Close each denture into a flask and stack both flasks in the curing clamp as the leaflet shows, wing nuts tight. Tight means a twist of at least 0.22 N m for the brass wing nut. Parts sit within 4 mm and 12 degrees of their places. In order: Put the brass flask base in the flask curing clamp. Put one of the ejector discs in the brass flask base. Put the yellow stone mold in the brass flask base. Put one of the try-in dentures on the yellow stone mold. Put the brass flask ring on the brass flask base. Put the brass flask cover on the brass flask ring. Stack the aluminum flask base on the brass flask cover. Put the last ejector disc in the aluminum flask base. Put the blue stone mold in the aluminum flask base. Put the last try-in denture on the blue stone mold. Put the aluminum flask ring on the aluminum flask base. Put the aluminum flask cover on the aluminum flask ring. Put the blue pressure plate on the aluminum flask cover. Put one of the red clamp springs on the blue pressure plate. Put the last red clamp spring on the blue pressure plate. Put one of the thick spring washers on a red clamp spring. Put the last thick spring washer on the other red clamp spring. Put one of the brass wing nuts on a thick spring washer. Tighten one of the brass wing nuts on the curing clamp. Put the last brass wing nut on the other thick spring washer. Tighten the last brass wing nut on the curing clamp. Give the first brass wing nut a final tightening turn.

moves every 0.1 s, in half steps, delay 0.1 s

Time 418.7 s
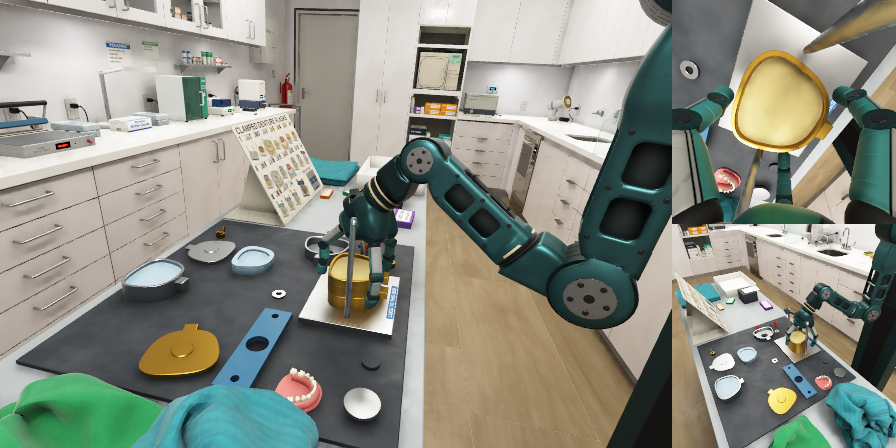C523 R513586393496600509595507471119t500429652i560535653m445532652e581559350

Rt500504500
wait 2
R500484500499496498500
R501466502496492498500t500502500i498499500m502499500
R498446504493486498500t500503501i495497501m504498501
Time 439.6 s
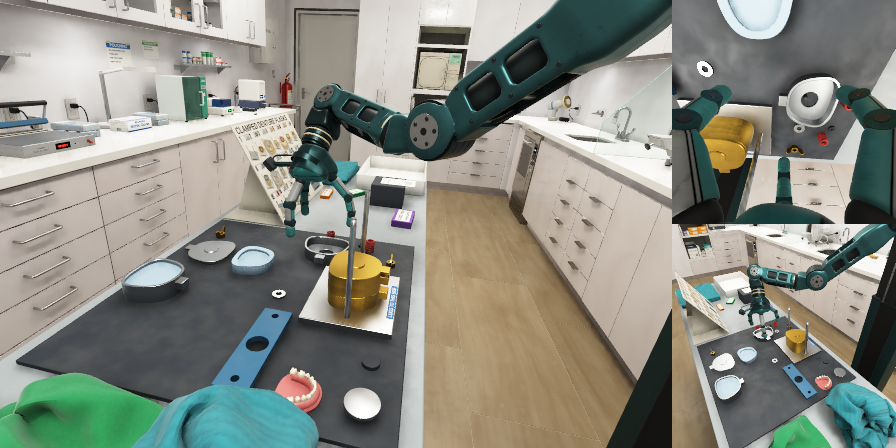C523 R490575433507600498559498581132t500426652i564537652m435537652e540520398

R502504509501462502500
R502506509501462502500
R502506509500462503500
R502504509500464503500
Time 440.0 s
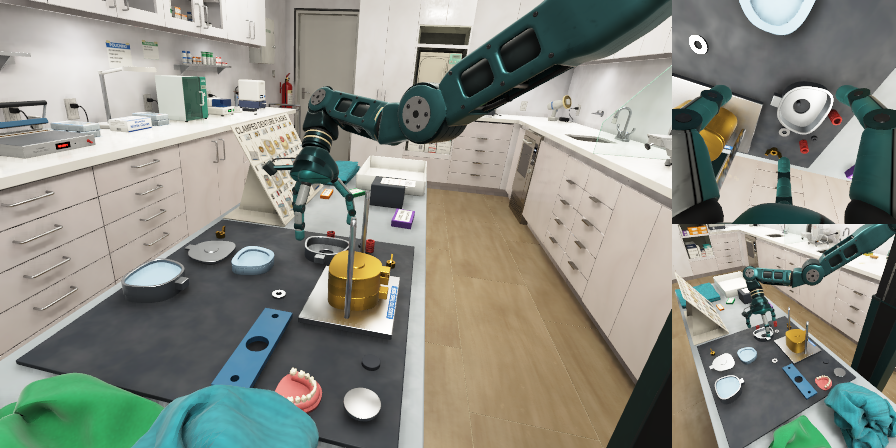C523 R491576435505600500535498594132t500426652i564537652m435537652e537514401

R503504508502464503500
R503504508502464503500
R502502506502468503500
R502502503501474502500
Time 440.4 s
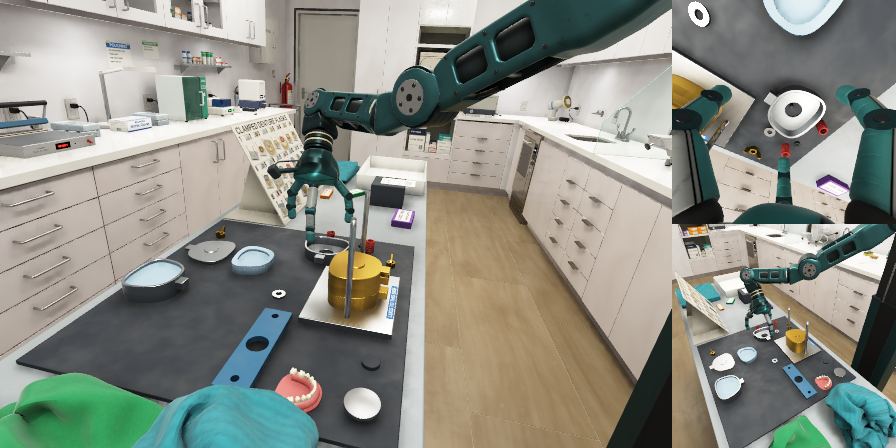C523 R491577437503600502510498599132t500426652i564537652m435537652e534509404

R502502503503482500500
R502500503502488499500
R501500502500494500500
hold
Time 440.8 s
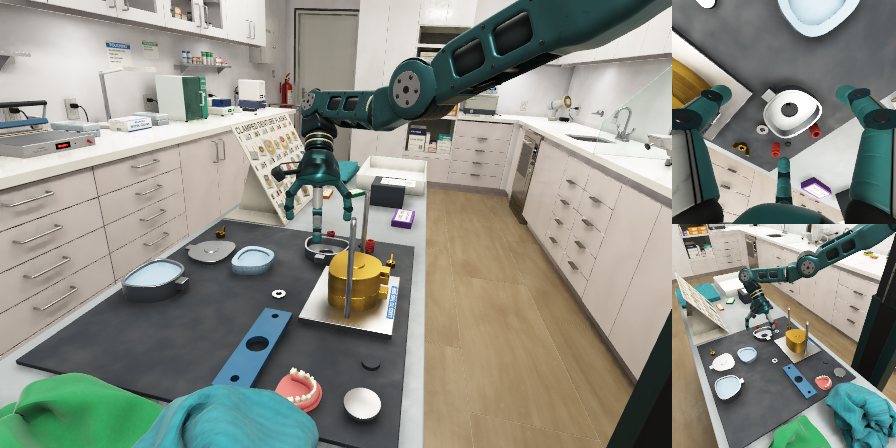C523 R492577437502600503497497600132t500426652i564537652m435537652e533506405

hold
hold
R500500500500496500500
R501502502500488500500
R502502503501478502500
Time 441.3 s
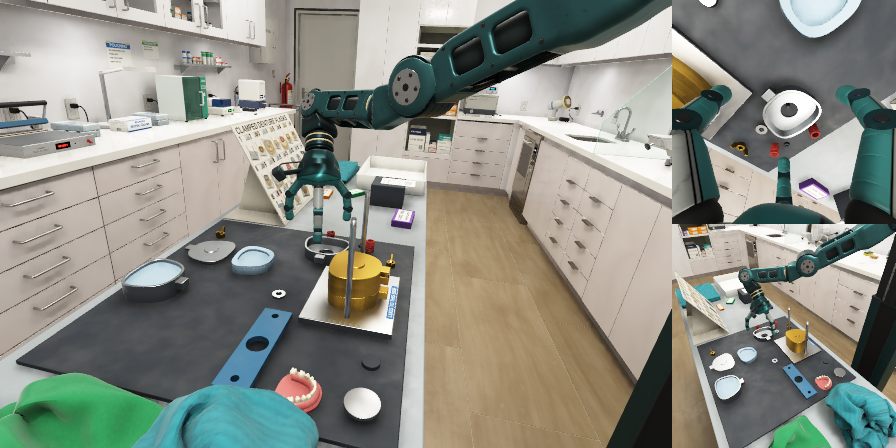C523 R491578438502600503495497600132t500426652i564537652m435537652e532505405

R504502505502470503500
R505502506502464503500
R505502506504462502500
R507502505503462500500
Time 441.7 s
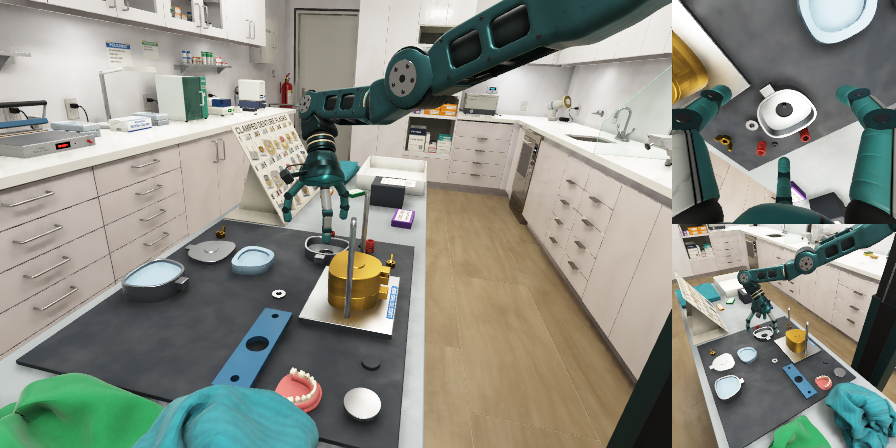C523 R492578439499600505473495596132t500426652i564537652m435537652e531502406

R505502503503462500500
R504500505503462500500
R505502503503460500500
R507500505500460500500
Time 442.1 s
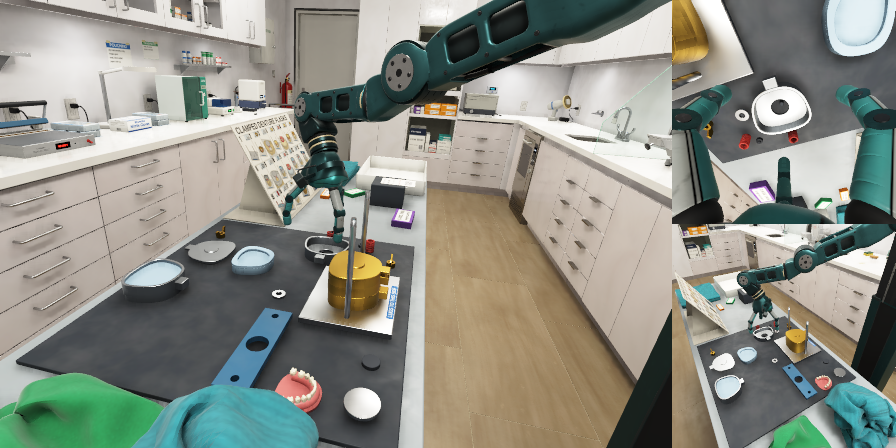C523 R493579440496600506447493585132t500426652i564537652m435537652e529500405

R507502505502462499500
R505498506502462499500
R505500503502462499500
R505500503500462497500
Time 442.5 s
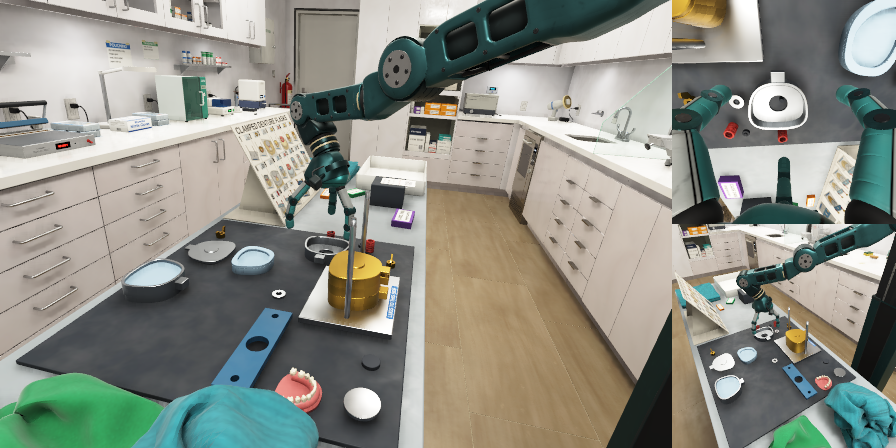C523 R494579441495600505425493566132t500426652i564537652m435537652e528499405

R505500503500462497500
R504498505500460497500
R504500505499460498500
R504500505500462497500
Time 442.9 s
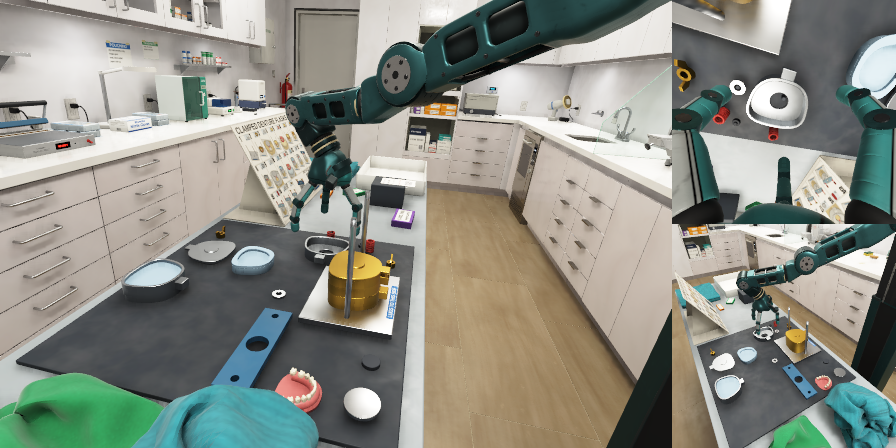C523 R495579442495600504410494542132t500426652i564537652m435537652e527501403

R504500505500462497500
R502500503500462497500
R502498503499462496500
R502498503499462496500
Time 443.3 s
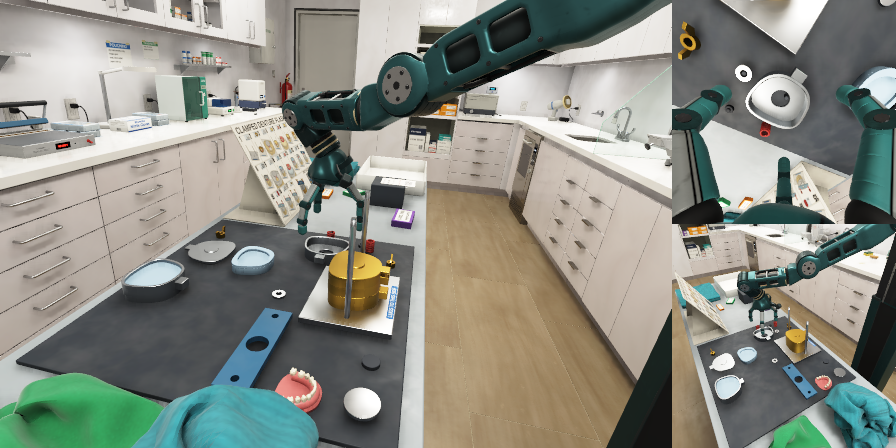C523 R496578443496600502401496516132t500426652i564537652m435537652e528505401

R502498503499460498500
R501500502499462498500
R503500500500462497500
R501498502500466497500
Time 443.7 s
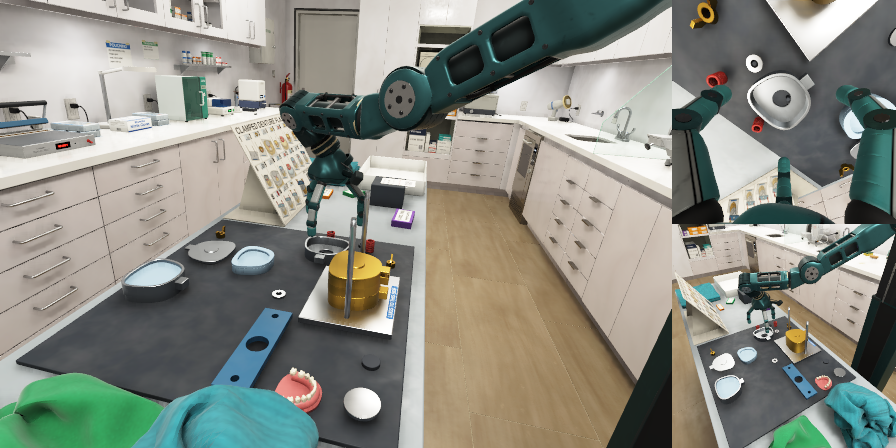C523 R497578443498600500401498488132t500426652i564537652m435537652e528509398

R502500499500472497500
R500498500500480497500
R500500500502488499500
R500500500500494500500
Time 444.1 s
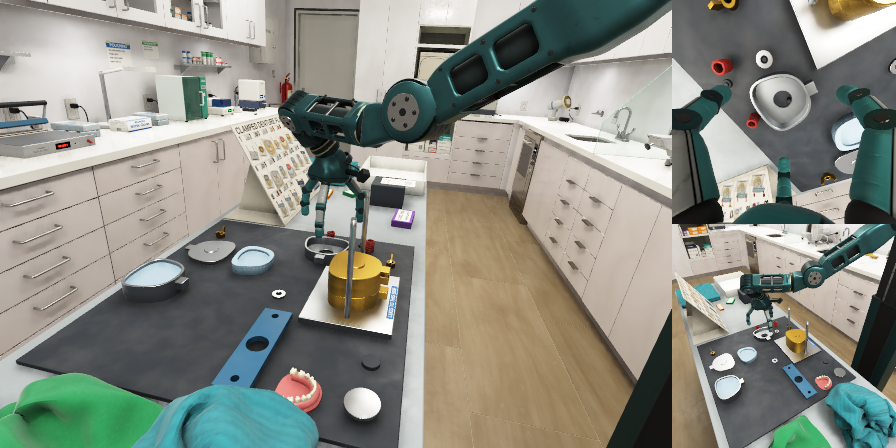C523 R497578443500600500405500469132t500426652i564537652m435537652e529513395

hold
R500500500
hold
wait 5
R500506500
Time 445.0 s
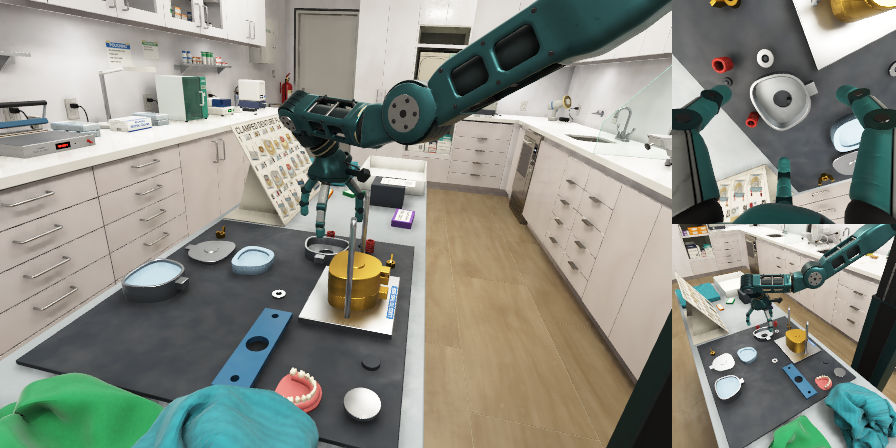C523 R497578443500600500405500468132t500426652i564537652m435537652e530514395

R500518500e500518500
R500534500e500536500
R500542500e500546500
R498536501e500538500
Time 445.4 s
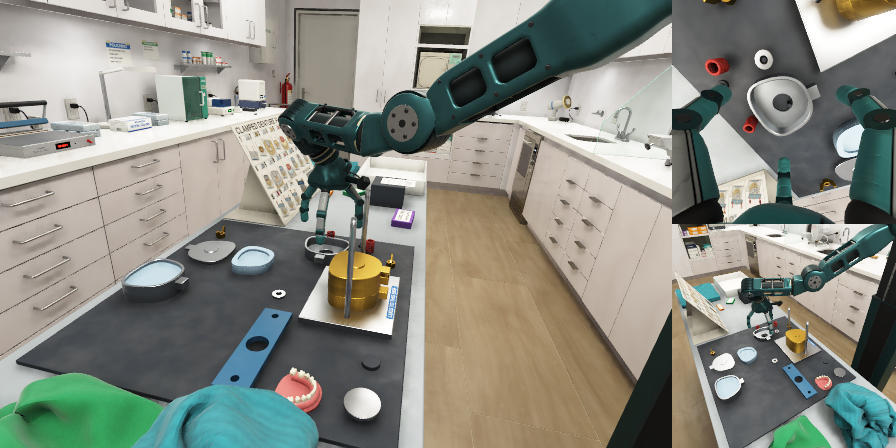C523 R497583443500600500405500468132t500426652i564537652m435537652e530517395

R498522501e500524500
R500508500
hold
hold
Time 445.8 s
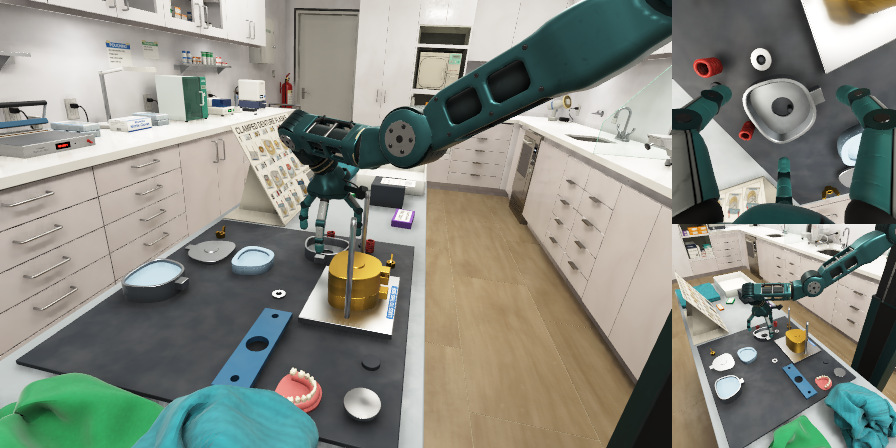C523 R497587443500600500405500468132t500426652i564537652m435537652e530523395

hold
hold
R500510500m501500500
R500520500
R500530500
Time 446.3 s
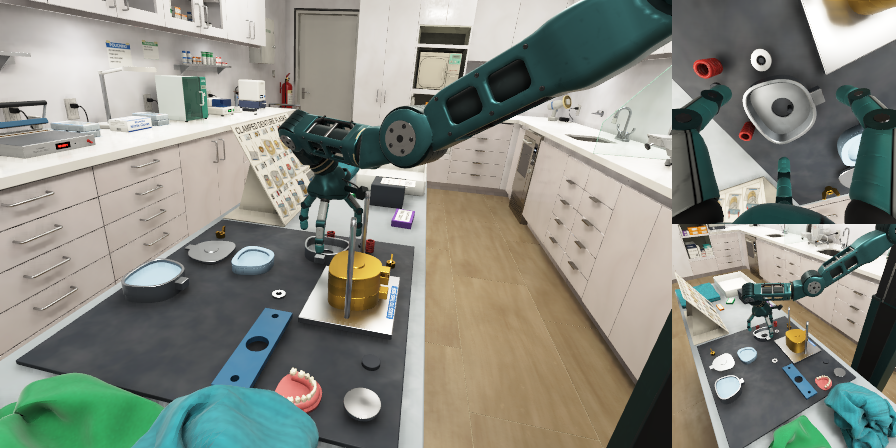C523 R497588443500600500405500468132t500426652i564537652m435537652e530523395

R500534500
R500532500
R500526500t500503500i497498500m503498500
R500518500t500505500i495497500m505497500
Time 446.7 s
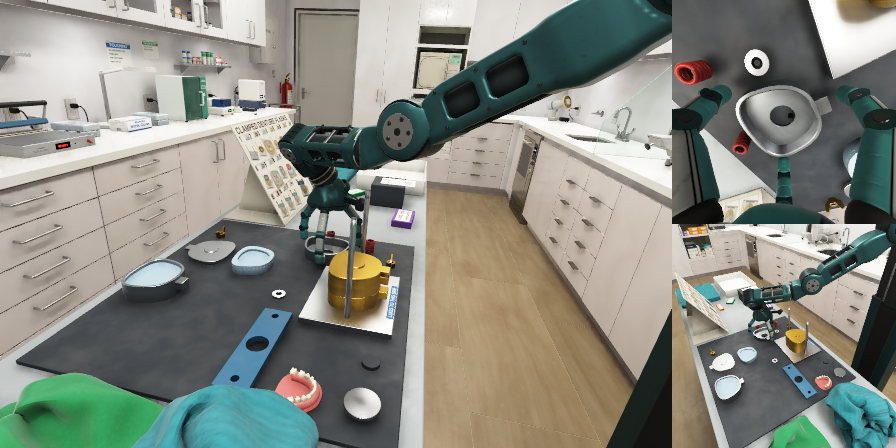C523 R497594443500600499405500468131t500426652i564537652m436537652e528520396

R500510500t500505500m505497500
R500506500t500504500i495497500m505497500
Ri495497500m505497500
Rt500502500i495497500m505497500
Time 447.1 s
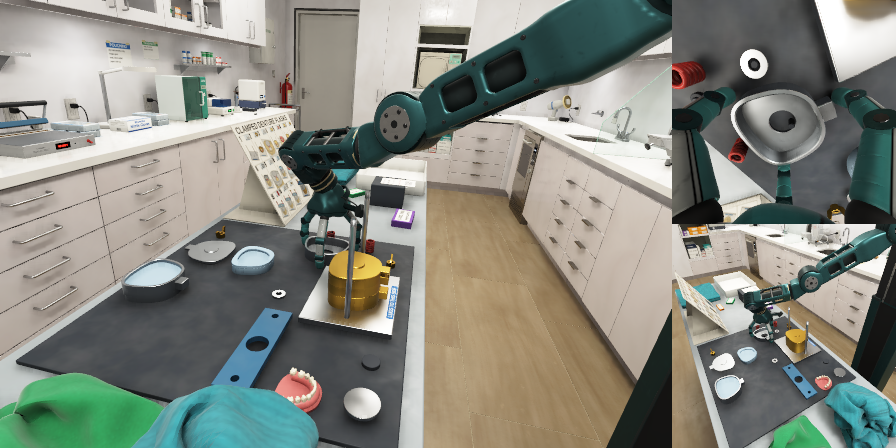C523 R497597443500600500405500468120t500431652i559534652m441534652e527518397

Rt500503500i499499500m501500500
Rt500503500
Rt500504500
Rt500504500
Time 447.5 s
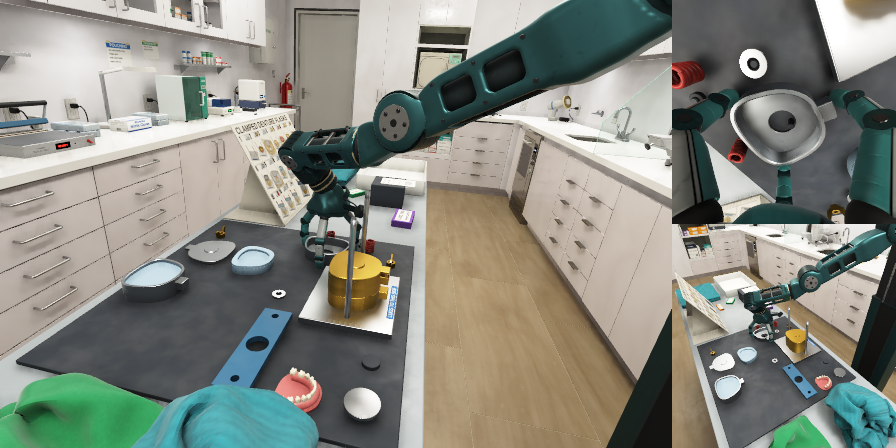C523 R497597443500600500405500468115t500435652i557533652m442534652e527517397

hold
Rt500504501i491495501m510494501
Rt500519500i472484499m528484499
R500498500t500533496i456475491m544474492
R500490500t500537495i452472488m549472489e500490500
R500472500e500474500
R498454501e502464499
R500444500e506470495
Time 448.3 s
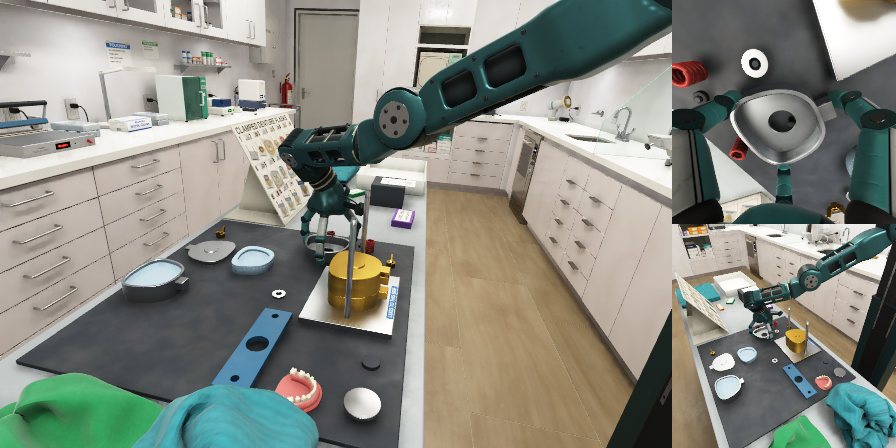C523 R497595443500600499405500468110t500438653i555532652m444532652e527515397

R502448499e506472495
R502456499e503466498
R502466499e498456501
R500480500e494454505
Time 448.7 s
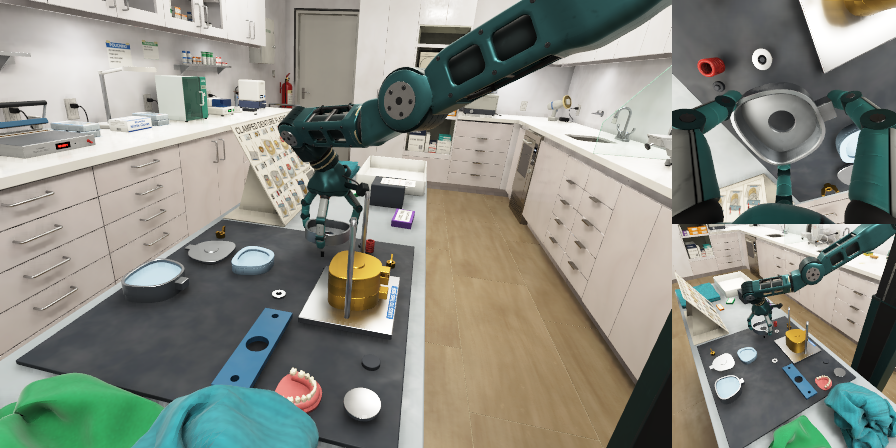C523 R497584443500600500405500468110t500438653i555532652m444532652e528509396

Re494472505
hold
hold
hold
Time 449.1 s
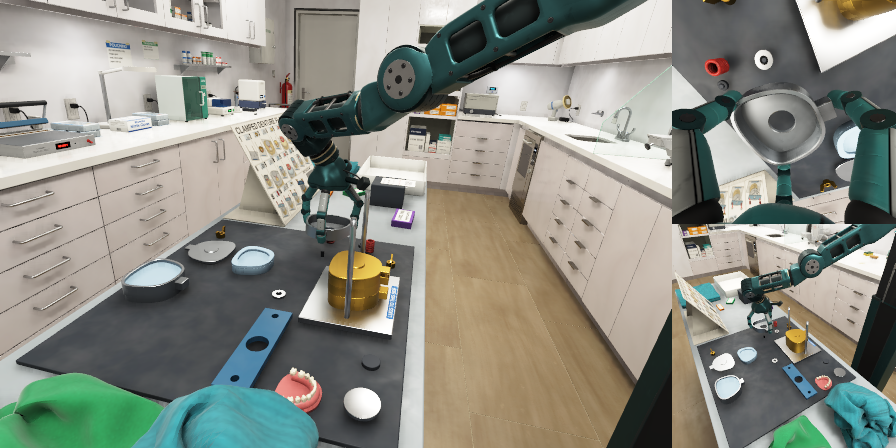C523 R497582443500600499405500468110t500438653i555532652m444532652e527503397

R498496497500496500500
R497494492499490498500
R498490484498480497500
R498486478498472497500
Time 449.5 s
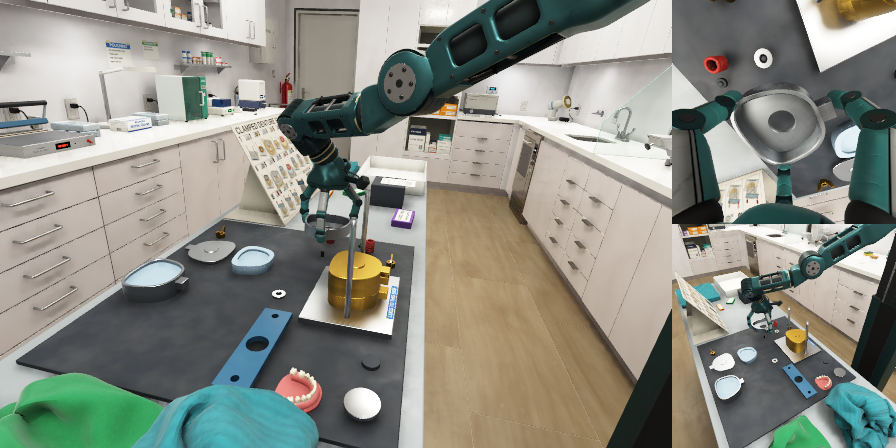C523 R496582443500600499406500465110t500438653i555532652m444532652e527504396

R498484471497466500500
R497484470498464501500
R498484468498462501500
R498484468500462500500
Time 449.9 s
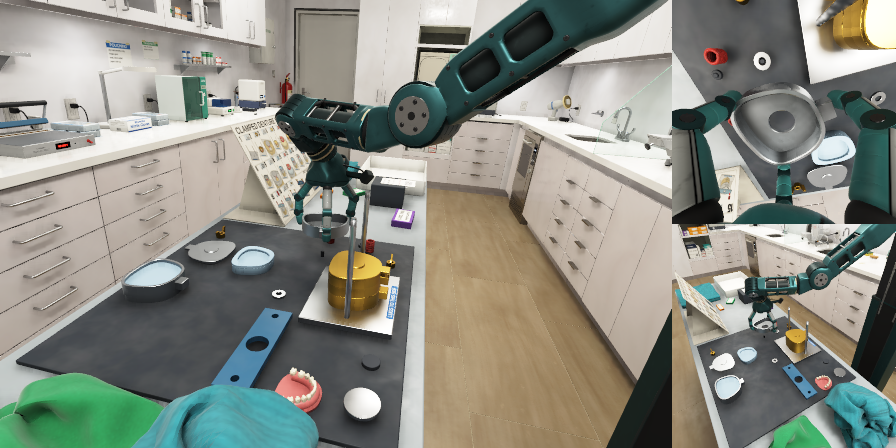C523 R496579437502600498417500444110t500438653i555532652m444532652e532515388

R499484470500464500500
R499484470498464501500
R501484469498462501500
R501486466498462501500
